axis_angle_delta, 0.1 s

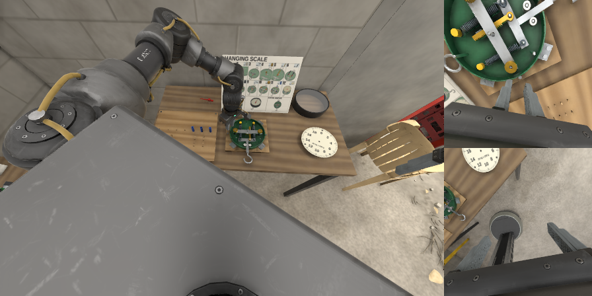R 422 -301 408, 0 0 -100, 0 -100 0, 110. L 507 262 76, 0 0 -100, -99 17 0, 24. Base. Head 34 63. Camera 102 36 727, 37 26 -89, 56 -83 0

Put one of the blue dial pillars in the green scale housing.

right position: 0.0 0.0 0.0; rotation: -0.08 -1.00 0.00 0.1
left position: -1.2 2.3 0.0; rotation: 0.00 0.01 1.00 9.1
base: 0.0 0.0 0.0
head: -0.1 0.0
